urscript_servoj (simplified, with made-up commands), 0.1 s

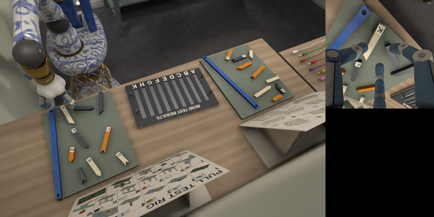R joints -4 29 -3 68 0 82 -109, 581 9 86, 0 -3 -100, -34 94 -2, 43, tips 0 -32 147, 24 14 147, -24 14 147. Torso joints 388. Base. Camera 1072 241 751, -47 17 -87, 29 96 3
servoj([-0.0675, 0.5091, -0.0607, 1.1943, 0.0046, 1.4389, -1.9002])
rq_move(179)
set_thumb([0.000, -0.032, 0.147])
set_index([0.024, 0.014, 0.147])
set_middle([-0.024, 0.014, 0.147])
set_torso([0.388])
set_base([0.000, 0.000, 0.0000])

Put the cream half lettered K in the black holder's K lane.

servoj([-0.0615, 0.5411, -0.0571, 1.1987, 0.0018, 1.3944, -1.9105])
rq_move(217)
set_thumb([0.000, -0.022, 0.143])
set_index([0.008, 0.005, 0.140])
set_middle([-0.008, 0.005, 0.140])
